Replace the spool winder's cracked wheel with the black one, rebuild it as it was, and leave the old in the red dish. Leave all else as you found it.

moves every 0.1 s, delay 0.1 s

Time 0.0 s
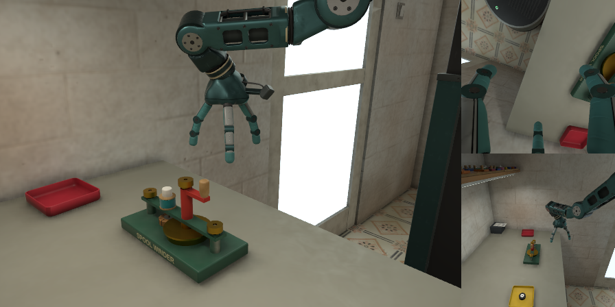C518 R497553433500600500418500442148t500416653i573542653m427542653e547483415

hold
R495495500500498502500t500506500i495497500m505497500
R488488501501495505500t500512500i490494500m510494500
R480477494504486508500t500511500i490494500m510494500
R473465483507474510500t500509500i491495500m509495500
R477458469510465509500t500506500i491495500m509495500
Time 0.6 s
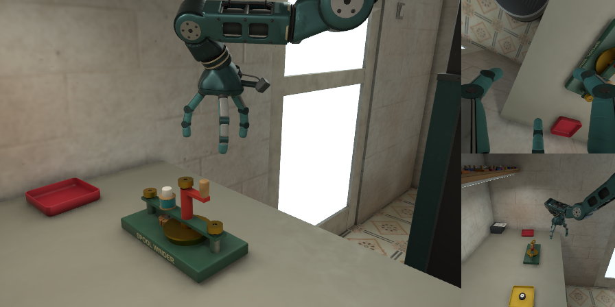C518 R489544430490599504432496427126t500428653i562536653m438536653e549485411

R487456459513461507500t500505500i491495500m509495500
R501458454515461504500t500505500i491495500m509495500
R512459453517462501500t500507500i491495500m509495500
R522460456518465499500t500508500i491495500m509495500
R530461460519467498500t500508500i491495500m509495500
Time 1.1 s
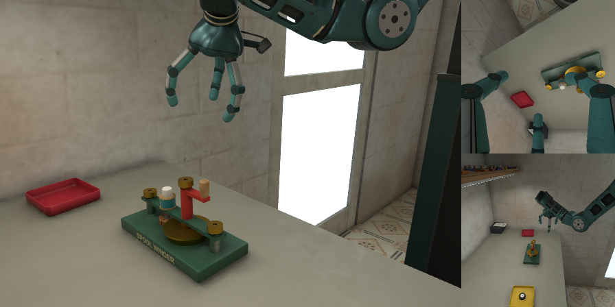C518 R490522409477595518491517402100t500438653i548528653m451528653e562493396

R537462466519470498500t500508500i496498500m504498500
R542462471520473497500t500508500i496498500m504498500
R547462479520477497500t500508500
R550463485520480497500t500502500i491495499m509495499
R545470492517484497500t500519497i472484492m528484492
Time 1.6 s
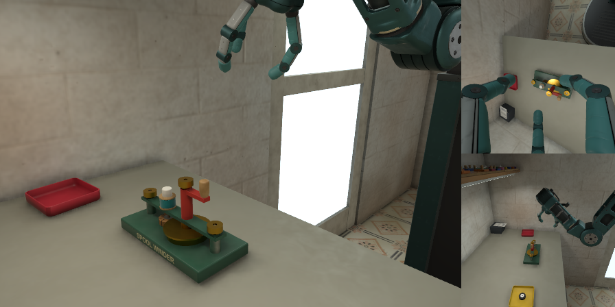C518 R511502396467587537535548419081t500449653i541524653m458524653e580500390

R534479498512489497500t500503499i496498499m504498499
R520488501507494498500i507504501m493504501
Rt500492501
hold
hold
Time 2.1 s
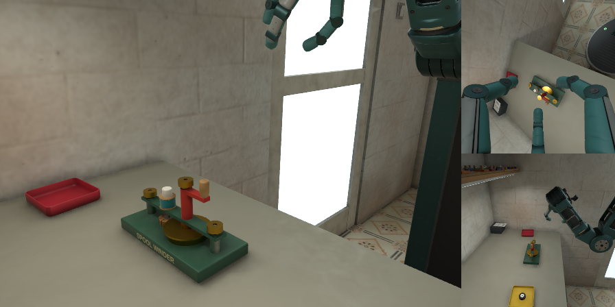C518 R521496396465583544544556430078t500452652i541523652m459523652e586502391

hold
hold
R501500499
R503503494500497500500
R506506487500494500500
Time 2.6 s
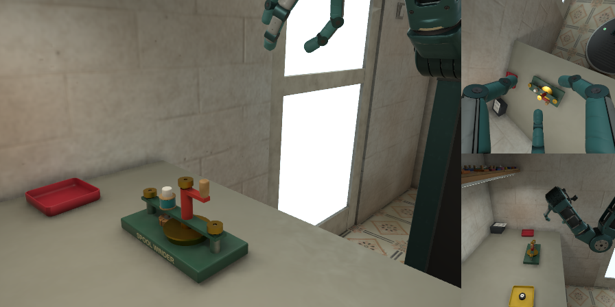C518 R522497394464583543546556431079t500451652i541524653m459524652e587502391

R513511479500489500500
R519515472500485500500
R523517469500482500500
R524517471500482500500
R520513478500485500500
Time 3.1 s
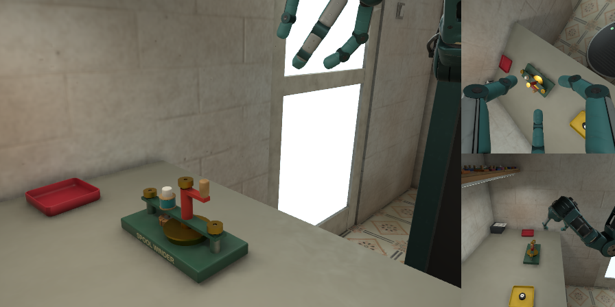C518 R532505380454582532563556446079t500451652i541524653m459524652e598505396

R514509486499489499500
R506505493
hold
R500500500500500500500
hold
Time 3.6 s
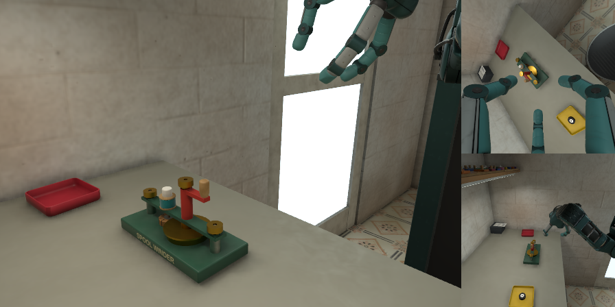C518 R534506377452583528567556451079t500451652i541524653m459524652e601505399

hold
R500500500
hold
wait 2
R500501500e502495503
Re503490506
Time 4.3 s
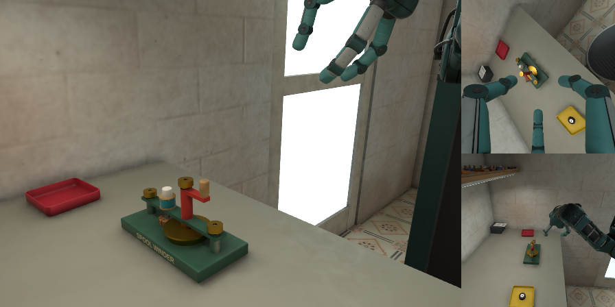C518 R534506377452583528567556450079t500451652i541524653m459524652e601505400

R500500500e504486508
Re504486507
R500499500e503488506
Re502493504
hold
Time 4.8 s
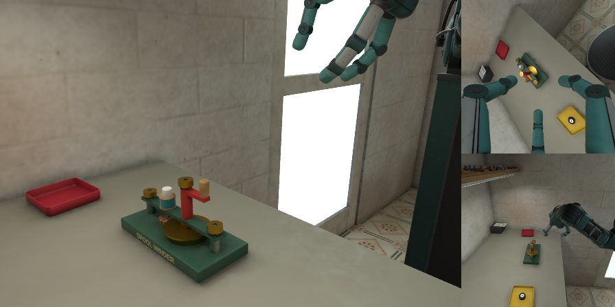C518 R534506377452583528567556450079t500451652i541524653m459524652e602498403

hold
R500500500
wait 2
R498506498500498496500t500506500i495497500m505497500
R497515496500494491500t500511500i490494500m510494500
R495526494500490485500t500512500i490494500m510494500
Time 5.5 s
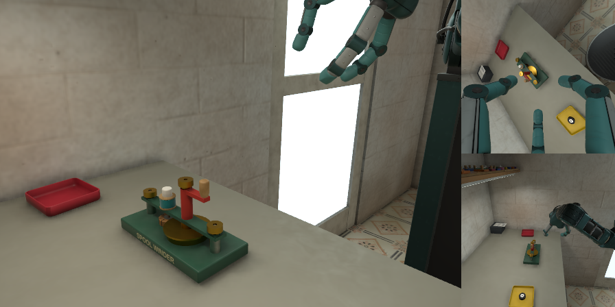C518 R533509376456586527572552453070t500456653i537522653m462522653e602499403

R495535492499486480500t500512500i489494500m511494500
R495538489497484478500t500512500i489494500m511494500
R497538488494484478500t500512500i489494500m511494500
R500535487491484479500t500505499i493496498m506496498
R502532486489484480500t500519492i476486488m524486488
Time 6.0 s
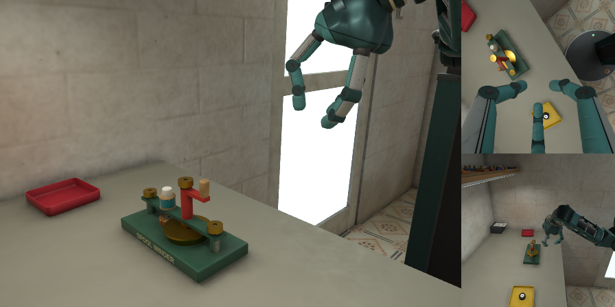C518 R532528371485598513595518473035t500474652i522513652m478513652e601498403

R502523488490487485500t500503500i498499500m503498500
R501515491492491491500t500514495i484491492m516491492
R501507495495496496500t500493504i509505505m491505505
Rt500495503i507504504
hold
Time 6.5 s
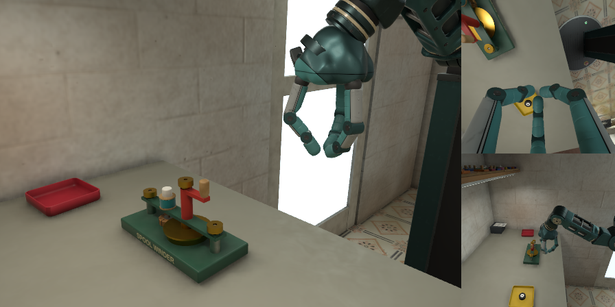C518 R534535366500600500599500486020t500480651i515509650m485509650e600498403

R500499500500500500500t500497501
Rm498501501
hold
B500500495
B500500486
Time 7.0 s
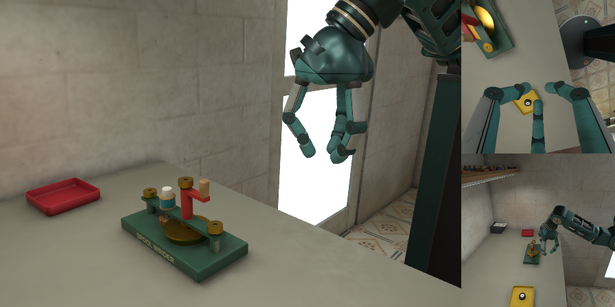C518 R533535367500600500599500485029t500477652i519511653m480511652e600498403

B500500474
R500500501 B500500463
B500500454
B500500445
R499500501 B500500437
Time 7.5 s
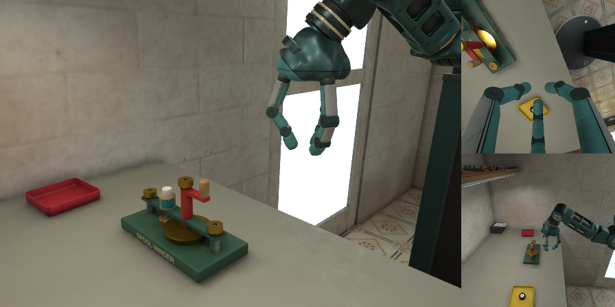C518 R527535379500600500596500472029t500477652i519511653m480511652e598498406

B500500430
B500500425
B500500421
B500500417
B500500415
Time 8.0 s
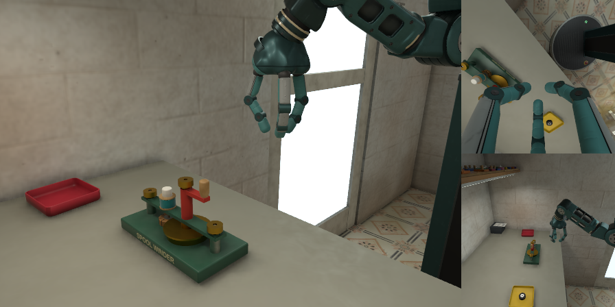C518 R519535409500600500583500445029t500477652i519511653m480511652e595498413

B500500414
B500500416
B500500419
B500500423
B500500427
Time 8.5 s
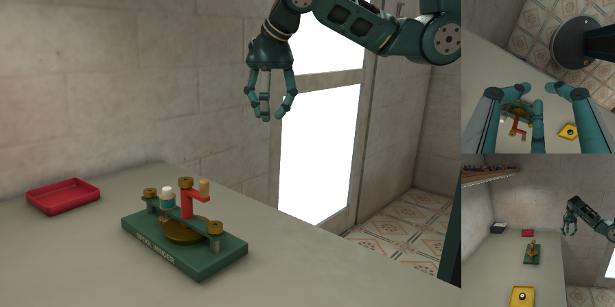C518 R520535436500600500566500425029t500477652i519511653m480511652e594498421

B500500434
B500500442
B500500451
R500500499 B500500460
B500500470
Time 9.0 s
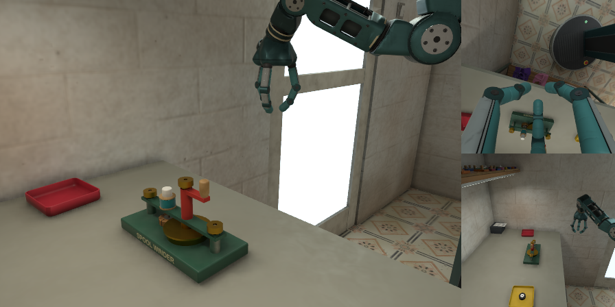C518 R526535457500600500549500413029t500477652i519511653m480511652e595498426

B500500480
hold
R500500499 B506500498
B518500501
B533500501
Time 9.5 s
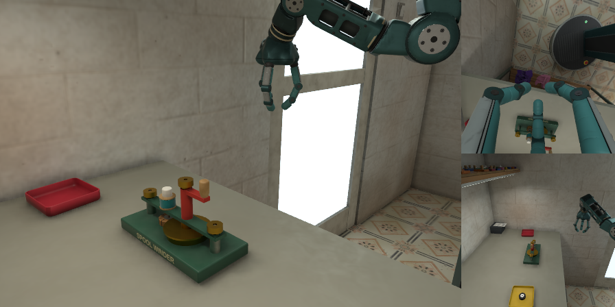C518 R526535459500600500547500412029t500477652i519511653m480511652e593498428

B546500500
B556500500
B562500500
B565500500
B565500499
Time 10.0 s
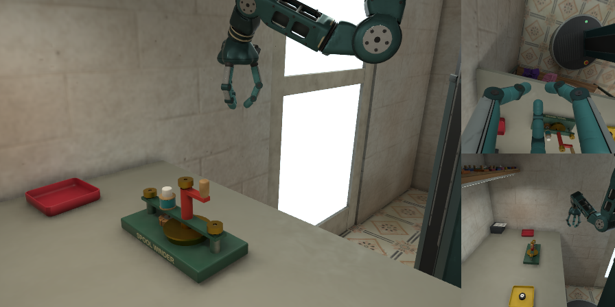C518 R494535470500600500547500412029t500477652i519511653m480511652e567498437

B561500499
B554500500
B543500500
B531500500
B516500500
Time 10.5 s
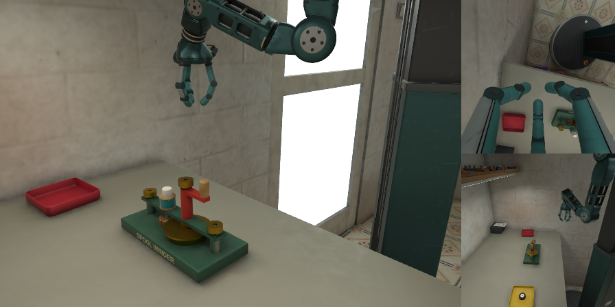C518 R473536477501600500547500412029t500477652i519511653m480511652e542498445

B505500502
B499500505
B499500510
B500500514
B500500514
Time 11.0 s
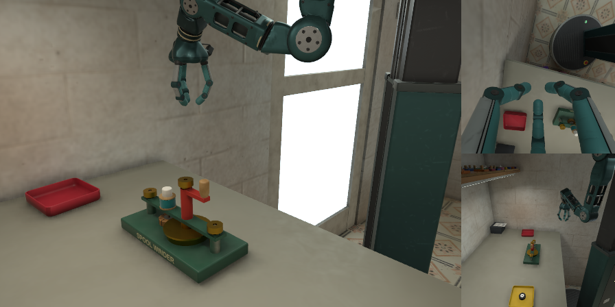C518 R472535474500600500549500413029t500477652i519511653m480511652e541498445

B500500510
hold
B500500502
hold
B500500501
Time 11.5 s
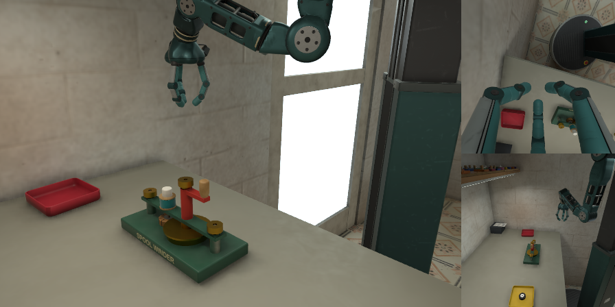C518 R471535473500600500550500414029t500477652i519511653m480511652e541498444

B500500502
B500500503
B500500504
B500500504
B500500505
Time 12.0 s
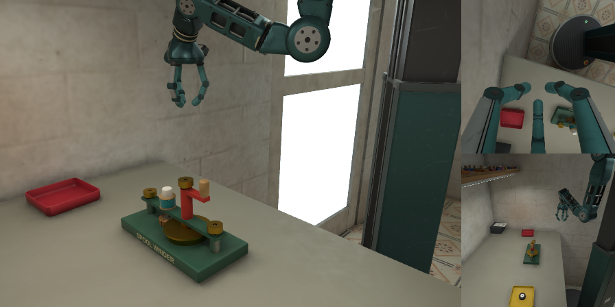C518 R471535472500600500551500414029t500477652i519511653m480511652e541498444

B500500505
B500500506
B500500506
B500500507
B500500507
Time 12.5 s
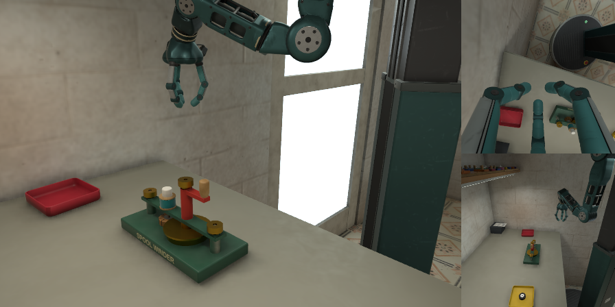C518 R470535470500600500553500415029t500477652i519511653m480511652e541498444

B500500507
B500500508
B500500508
B500500509
B500500509
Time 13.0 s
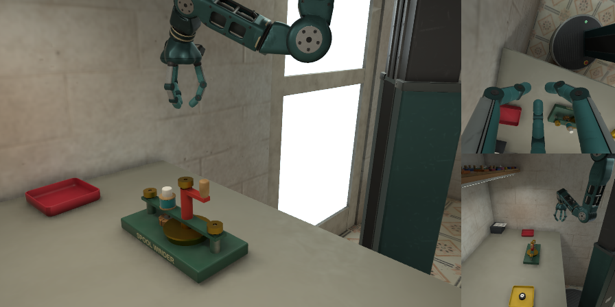C518 R469535467500600500555500417029t500477652i519511653m480511652e541498443

B500500509
B500500509
B500500509
B500500510
B500500510
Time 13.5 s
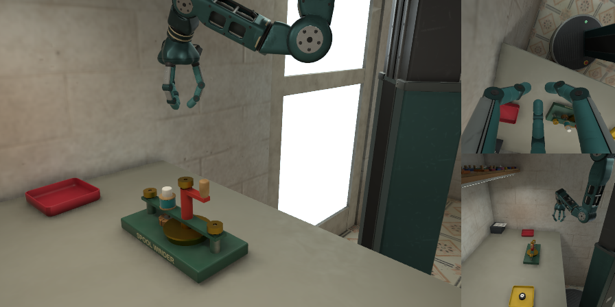C518 R468535464500600500559500419029t500477652i519511653m480511652e540498442

B500500510
B500500509
B500500509
B500500509
B500500509
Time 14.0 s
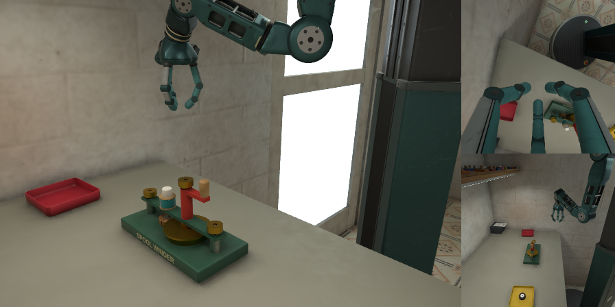C518 R467535461500600500561500421029t500477652i519511653m480511652e540498441

B500500509
B500500509
B500500508
B500500508
B500500508
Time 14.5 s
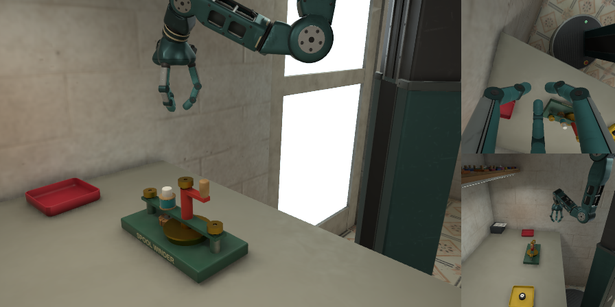C518 R467535458500600500563500423029t500477652i519511653m480511652e540498440

B500500508
B500500507
B500500506
B500500505
B500500505
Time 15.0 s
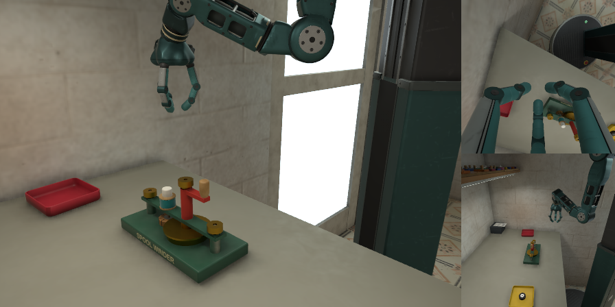C518 R466535455500600500565500424029t500477652i519511653m480511652e540498440

B500500505
B500500505
B500500504
hold
B500500502
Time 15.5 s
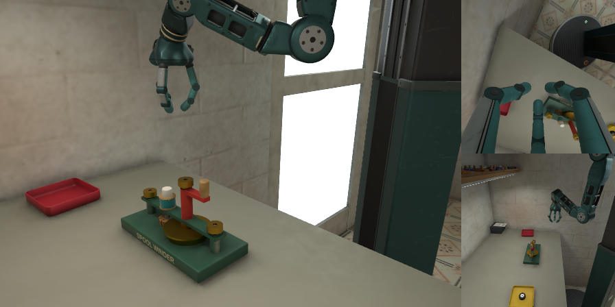C518 R466535454500600500566500425029t500477652i519511653m480511652e540498439

hold
hold
B500500501
B500500507
B500500518
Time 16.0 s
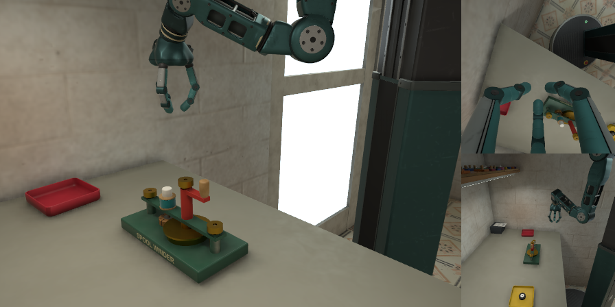C518 R466535453500600500567500426029t500477652i519511653m480511652e540498439

B500500533
R500500499 B500500546
B500500557
R500500498 B500500566
B500500574
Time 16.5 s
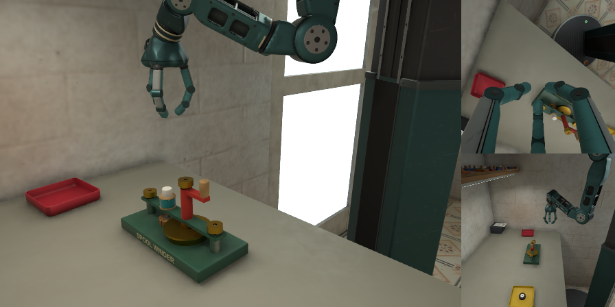C518 R465535433500600500580500440029t500477652i519511653m480511652e540498434

B500500578
B500500580
B500500580
B500500578
B500500573
